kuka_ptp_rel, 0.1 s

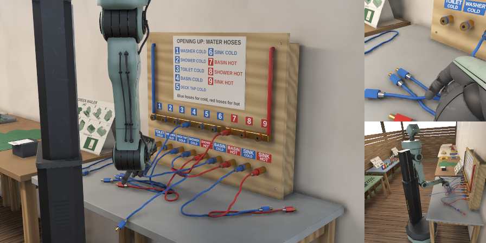R joints -71 1 86 18 -43 19, 166 545 47, -42 30 -86, 59 81 0, 47, tips 20 11 149, 20 102 150, 8 53 89, -14 49 80. Torso joints 781. Base. Camera -115 -1353 683, 26 95 -20, 96 -26 -1

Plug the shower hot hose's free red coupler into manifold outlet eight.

PTP_REL {A1 -0.85, A2 0.36, A3 -1.11, A4 -1.11, A5 1.06, A6 1.52}
GRIP(44.5)
SET_thumb({thumb_x 0.2, thumb_y 2.0, thumb_z -2.9})
SET_index({index_x 0.0, index_y -3.0, index_z -5.0})
